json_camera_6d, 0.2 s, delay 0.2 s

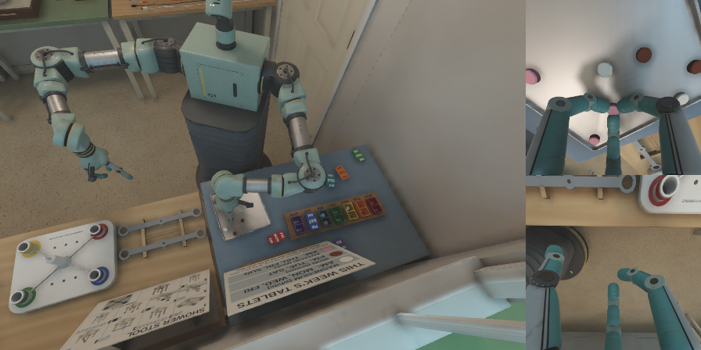R -596 -11 931, -7 46 88, -98 -22 4, 62, tips 0 -85 146, 13 8 147, -14 8 147. L -142 142 998, -8 47 88, 25 87 -44, 12, tips 0 14 131, 12 -7 131, -12 -7 131. Base. Camera 959, 7 -47 -88
{"right": {"position": [-0.596, -0.011, 0.931], "rotation": [-0.209, 0.859, -0.467, -0.975, -0.218, 0.036], "gripper": 0.062, "thumb": [0.000, -0.085, 0.146], "index": [0.013, 0.008, 0.147], "middle": [-0.014, 0.008, 0.147]}, "left": {"position": [-0.142, 0.142, 0.998], "rotation": [0.966, -0.182, 0.182, 0.245, 0.866, -0.436], "gripper": 0.012, "thumb": [0.000, 0.014, 0.131], "index": [0.012, -0.007, 0.131], "middle": [-0.012, -0.007, 0.131]}, "base": [0.000, 0.000, 0.000]}

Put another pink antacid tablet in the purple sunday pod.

{"right": {"position": [-0.596, -0.011, 0.931], "rotation": [-0.210, 0.859, -0.467, -0.975, -0.219, 0.035], "gripper": 0.061, "thumb": [0.000, -0.085, 0.146], "index": [0.013, 0.008, 0.147], "middle": [-0.014, 0.008, 0.147]}, "left": {"position": [-0.135, 0.133, 0.978], "rotation": [0.964, -0.191, 0.184, 0.254, 0.865, -0.434], "gripper": 0.000, "thumb": [0.000, 0.008, 0.128], "index": [0.002, -0.001, 0.125], "middle": [-0.002, -0.002, 0.124]}, "base": [0.000, 0.000, 0.000]}
